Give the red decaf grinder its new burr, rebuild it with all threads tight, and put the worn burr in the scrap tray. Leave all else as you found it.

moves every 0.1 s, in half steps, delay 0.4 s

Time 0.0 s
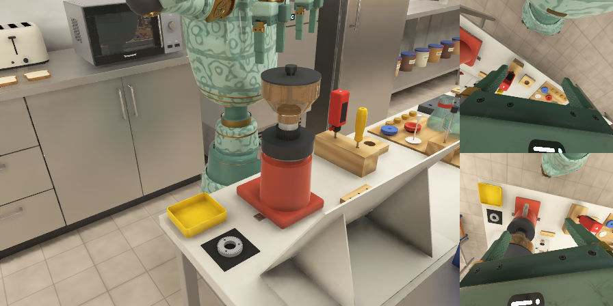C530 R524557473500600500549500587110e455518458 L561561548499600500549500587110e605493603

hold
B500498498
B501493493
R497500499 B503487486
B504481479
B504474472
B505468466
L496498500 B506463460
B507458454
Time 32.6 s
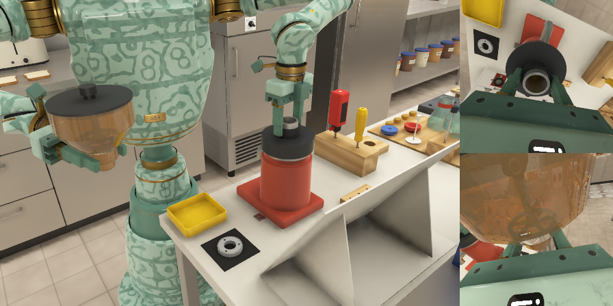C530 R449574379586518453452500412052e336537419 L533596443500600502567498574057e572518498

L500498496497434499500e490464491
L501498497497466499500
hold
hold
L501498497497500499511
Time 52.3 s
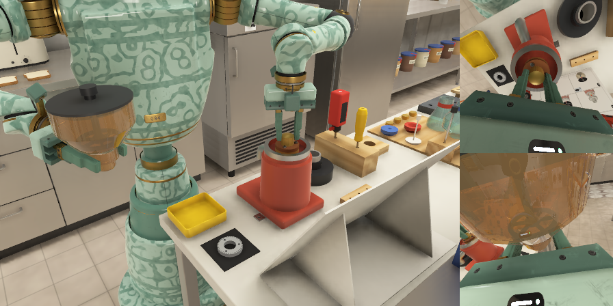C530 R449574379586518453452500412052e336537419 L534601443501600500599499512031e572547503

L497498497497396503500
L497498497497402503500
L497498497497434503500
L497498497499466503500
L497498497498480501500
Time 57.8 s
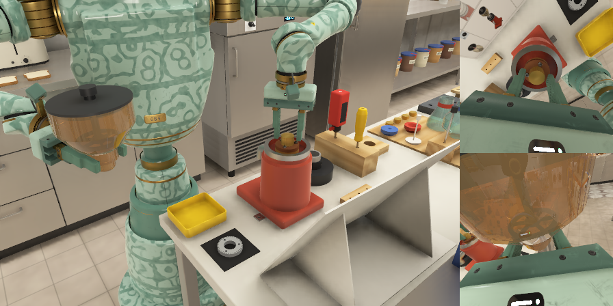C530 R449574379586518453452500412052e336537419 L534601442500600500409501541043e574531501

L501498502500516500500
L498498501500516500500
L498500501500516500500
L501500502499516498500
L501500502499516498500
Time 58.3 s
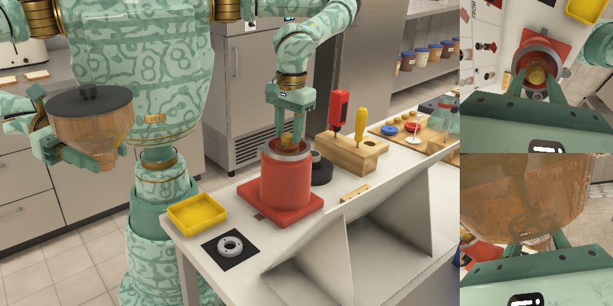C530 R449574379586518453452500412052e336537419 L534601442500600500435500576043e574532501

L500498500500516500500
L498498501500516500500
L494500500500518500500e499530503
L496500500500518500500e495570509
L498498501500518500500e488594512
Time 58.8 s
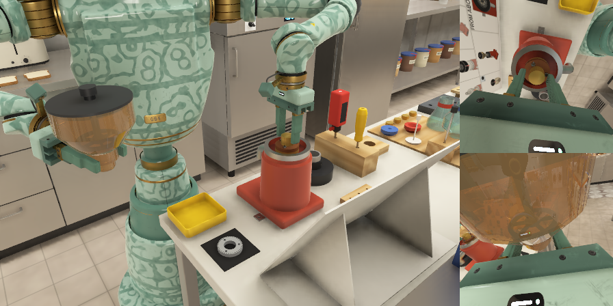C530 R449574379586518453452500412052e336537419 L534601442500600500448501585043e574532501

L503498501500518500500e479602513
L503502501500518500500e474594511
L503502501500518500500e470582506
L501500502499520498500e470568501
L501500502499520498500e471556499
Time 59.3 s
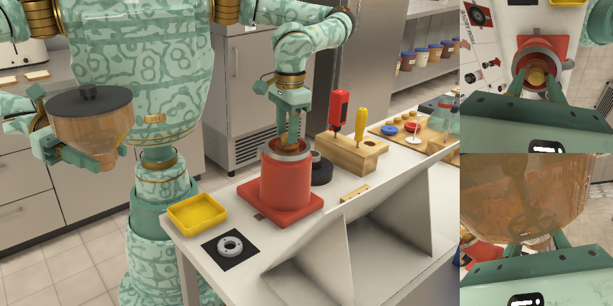C530 R449574379586518453452500412052e336537419 L533600442500600500464500593043e572545502

L501500502499520498500e474548495
L500502500499520498500e476540495
L498500501500522500500e478532494
L498498501500522500500e481526495
L500500500499516498500
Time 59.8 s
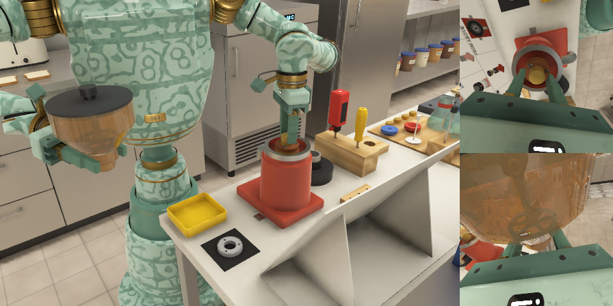C530 R449574379586518453452500412052e336537419 L534600442500600500482500598043e565566504

L500500500499508498500
L501500502502502499460
L501500502502500499460
L500498500500500500460
L499498498
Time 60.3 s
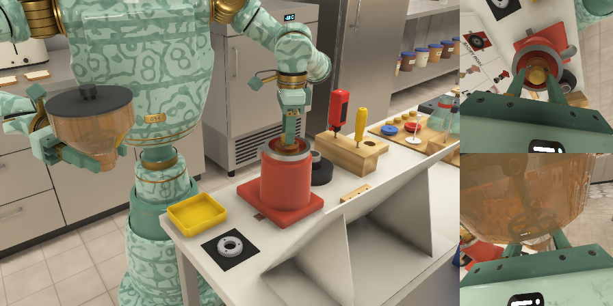C530 R449574379586518453452500412052e336537419 L534601442500600499499501600043e559574503

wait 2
L500498500500454500500e503496501
L500498500501408502500
L499498498501394502500
L499498498501392502500
L499498498501392502500
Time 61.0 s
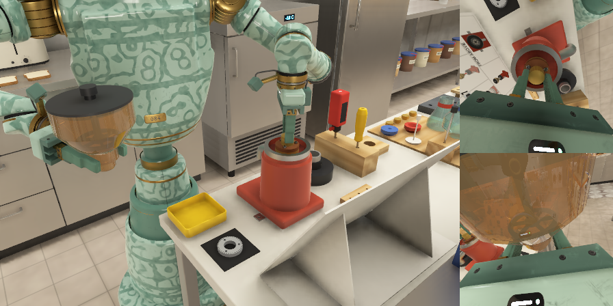C530 R449574379586518453452500412052e336537419 L534601443500600500495500600031e560574503

L499498498502394504500
L499498498502394504500
L499498498502392504500
L499498498501392502500
L499498498501394502500e508482499
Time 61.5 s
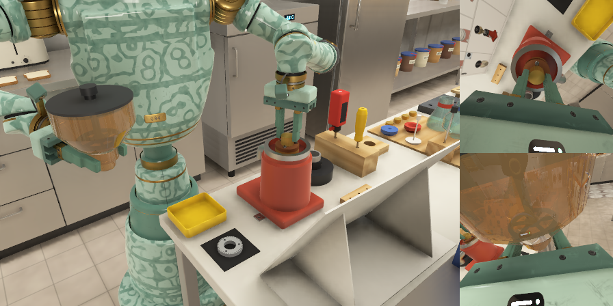C530 R449574379586518453452500412052e336537419 L534601443501600500412501548031e564567504

L499498498499394503500
L499498498499392503500
L499498498500392504500
L499498498500392504500
L499498498499392503500e505488502
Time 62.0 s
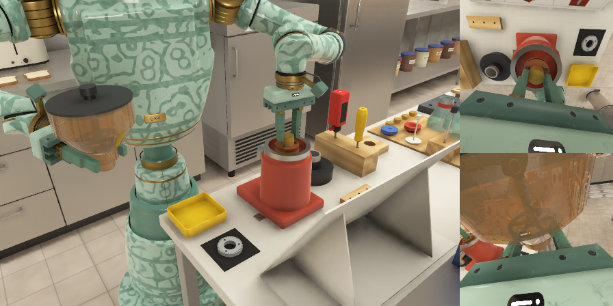C530 R449574379586518453452500412052e336537419 L534601443501600500414501449031e568559504

L499498498499394503500
L499498498499394503500
L499498498501392502500
L499498498501392502500
L499498498501394502500
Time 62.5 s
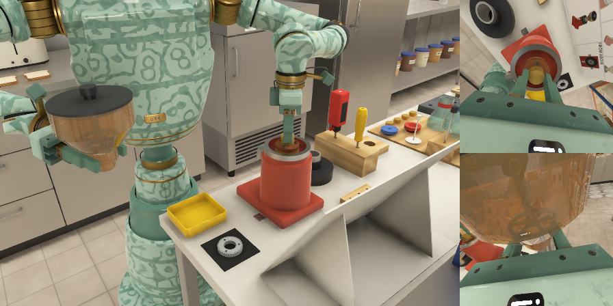C530 R449574379586518453452500412052e336537419 L534601443501600500500500400031e570554503

L497498499502394504500e502494499
L497498499500392504500
L497498499500392504500
L497498499502394504500
L497498499502394504500
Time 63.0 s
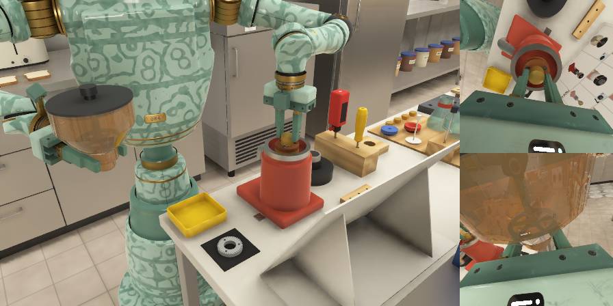C530 R449574379586518453452500412052e336537419 L534601443501600500586499448031e571550503

L497498499500392504500
L496498500499392503500
L496498500499392503500
L495498498497394503500
L495498498497400503500
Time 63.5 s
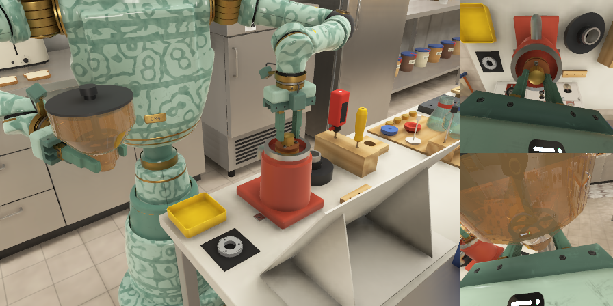C530 R449574379586518453452500412052e336537419 L534601443501600501588499547031e572547502

L495498498497432503500
L495498498497466503500
L495498498499480503500
L495498498499484503500
L495498498499484503500
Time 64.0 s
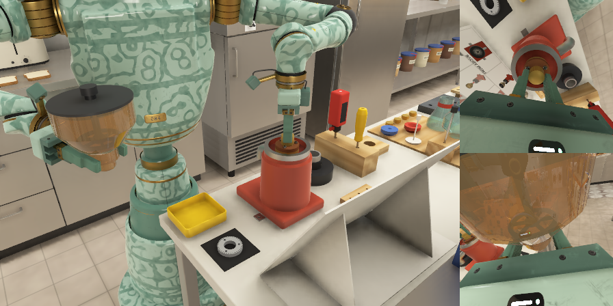C530 R450574379586518453452500412052e336537419 L534601443501600500510499599031e573544502

L495498498499484503500
L492496497498486501500e500490494
L492496497498486501500e505456491
L490498496499486503500e504428483
L490498498499486503500e501412480
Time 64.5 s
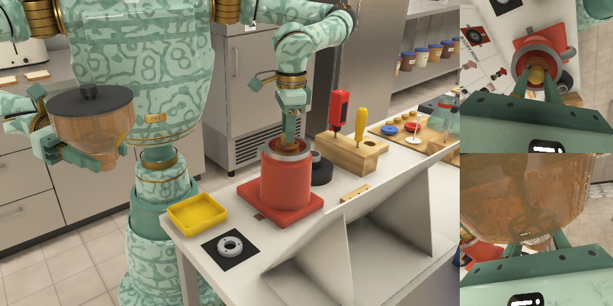C530 R450574379586518453452500412052e336537419 L534601443501600500490500600031e573543502

L490498498499484503500e494406474
Re502500499 L488498498501484502500e486400471
L497496499500484500500e481404475
L500496500e486442486
L500496500500498500500e494478496
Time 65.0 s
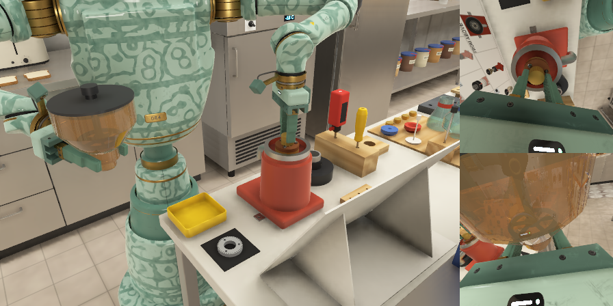C530 R450574380586518453452500412052e336537419 L533601443501600500476500597031e573530499

hold
hold
L500494500500500500512
hold
L500496500
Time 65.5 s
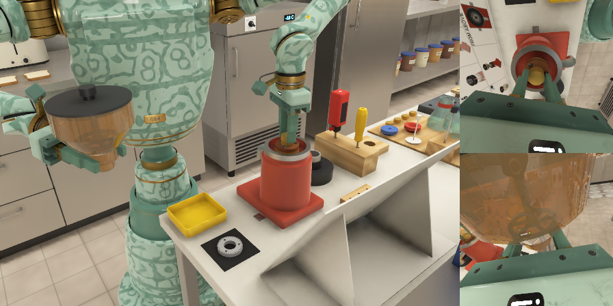C530 R449574379586518453452500412052e336537419 L533601442500600500467500594031e570512495

hold
L498500501500512500500
L498500501500552500500e511538511
L499500503500590500500e517560521
L503500503499604498500
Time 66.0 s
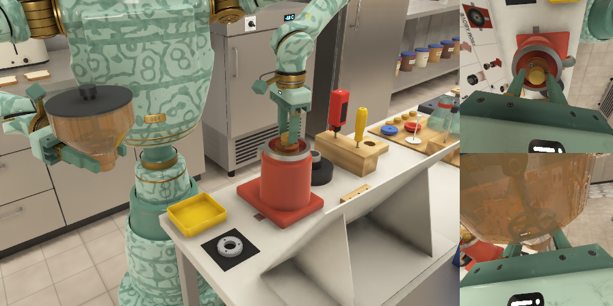C530 R449574379586518453452500412052e336537419 L533600442500600500467500594043e570511495

L503498501499606498500
L498498501499608498500
L498500501499608498500
L500500500501608497500
L501500502501606497500
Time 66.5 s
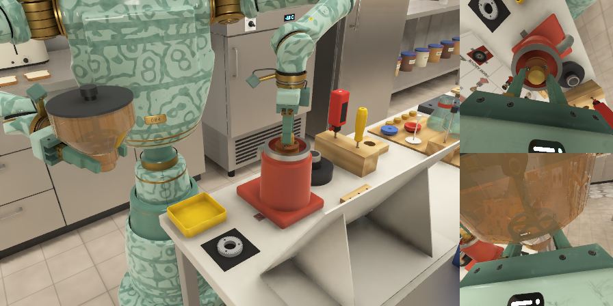C530 R450574379586518453452500412052e336538419 L533600442500600499533500594043e572520497

L501500502500606500500
L500498500500608500500
L500498500499608498500
L499500503499606498500e501500502
L499500503499606498500
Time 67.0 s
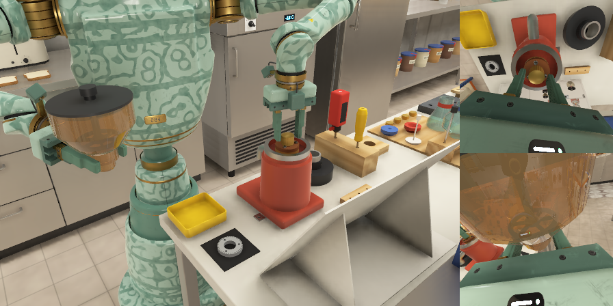C530 R449574379586518453452500412052e336537419 L533600442500600500598500520043e573523498

L500498500499608498500
L501500502499608498500
L501500502499608498500
L500500500499606498500
L500498500499606498500
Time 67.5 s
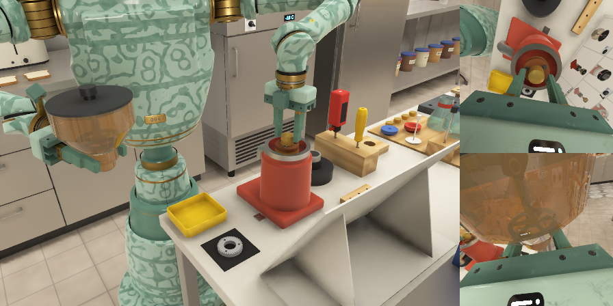C530 R449574379586518453452500412052e336537419 L533600442500600500567500426043e573525499

L500498500499608498500
L498500501499608498500e500502500
L499500503499606498500
L501498502499606498500
L501498502499608498500
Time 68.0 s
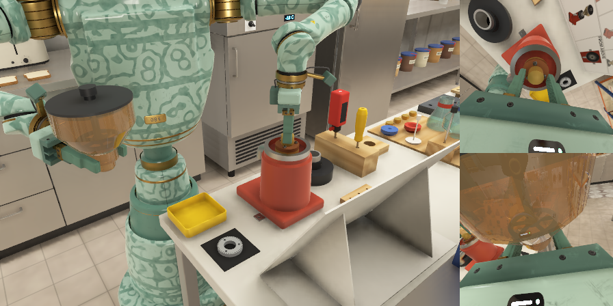C530 R449574379586518453452500412052e336537419 L534600442500600500470500404043e574528500

L500500500499608498500
L498500501499606498500e500502500
L499500503499606498500
L501498502499608498500
L500498500499600498500
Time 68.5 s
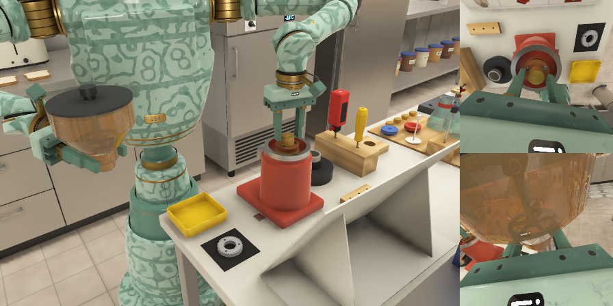C530 R449574379586518453452500412052e336537419 L534600442500600500403500477043e574530500

L500500500500564500500
L500500500500532500500
L501500502500518500500
L499498503500516500500
L499498503500516500500
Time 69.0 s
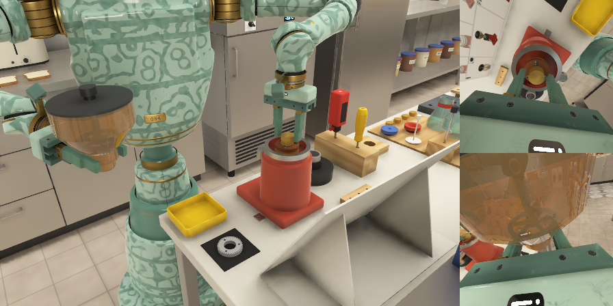C530 R449574379586518453452500412052e336537419 L534600442500600500425501567043e574532501

L500500500500516500500
L500500500500516500500
L500498500500518500500
L499498503500518500500
L499500503500516500500
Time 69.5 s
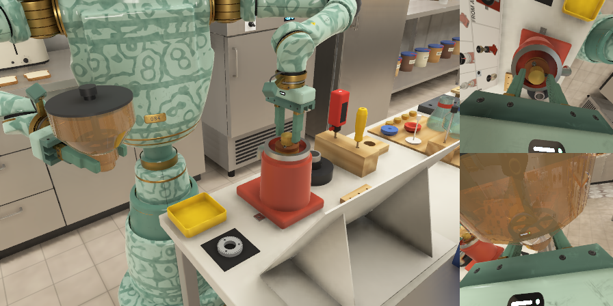C530 R449574379586518453452500412052e336537419 L534600443500600500439500579043e574532501

L496500500500518500500e498524501
L495498498500518500500e496560506
L497498499500518500500e489588511
L503500501497518499500e480604515
L503500503497518499500e475596513
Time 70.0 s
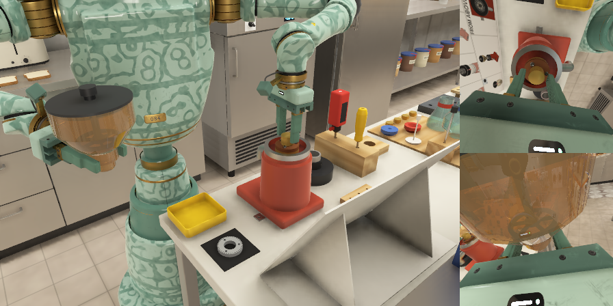C530 R449574379586518453452500412052e336537419 L533600442500600500453500588043e574533501

L503502503500518500500e472580505
L501502502500520500500e470570500
L501500502499520498500e471558497
L500500500499520498500e474546495
L498500501501520497500e478538494
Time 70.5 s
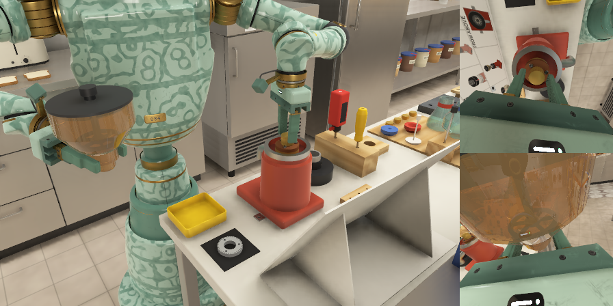C530 R449574379586518453452500412052e336537419 L533600442500600499470501595043e570555504

L498500501501520497500e478534494
L500500500500522500500
L500500500500518500500
L501500502500510500500
L500498500499502498460
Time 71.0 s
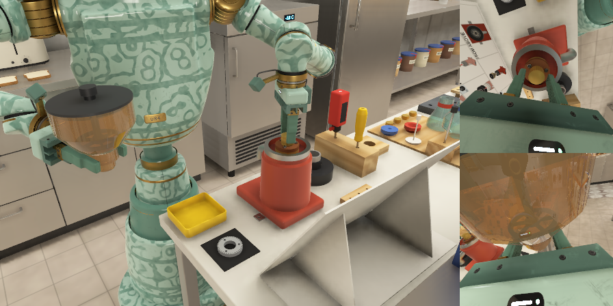C530 R449574379586518453452500412052e336537419 L534600442500600500489500599043e563570503

L498498501499500498460
L500498500500500500467
hold
hold
hold
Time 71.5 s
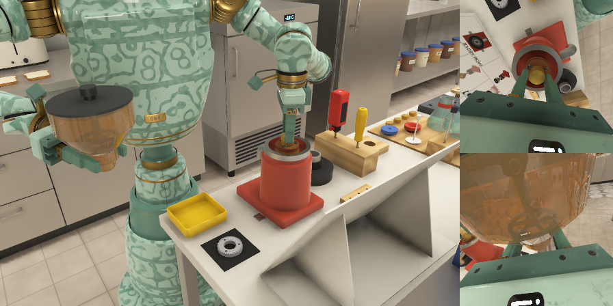C530 R449574379586518453452500412052e336537419 L533600443500600500500500600031e559574503

L500498500500454500500
L500498500501408502500e516480502
L500498500501392502500
L500498500501392502500
L500498500501394502500
L500498500501394502500
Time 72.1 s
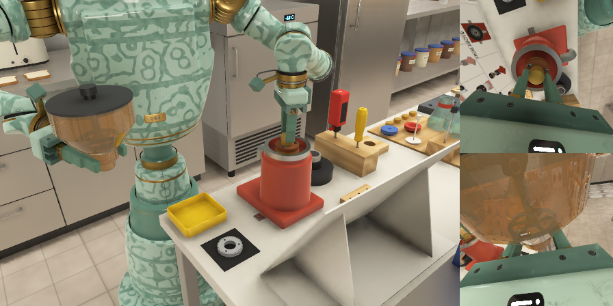C530 R449574379586518453452500412052e336537419 L534600443500600500476500597031e560573503

L500496500502392504500
L500496500502392504500
L499496498502392504500
L499496498502394504500
L499496498502394504500e506484500
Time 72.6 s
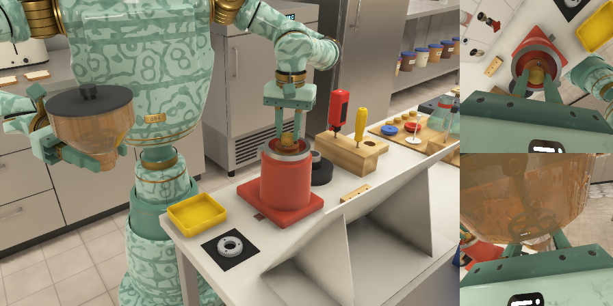C530 R449574379586518453452500412052e336537419 L534600443501600499404501529031e566565504

L499496498499392503500
L497496499499392503500
L497496499499394503500
L497494499499394503500
L497494499499392503500
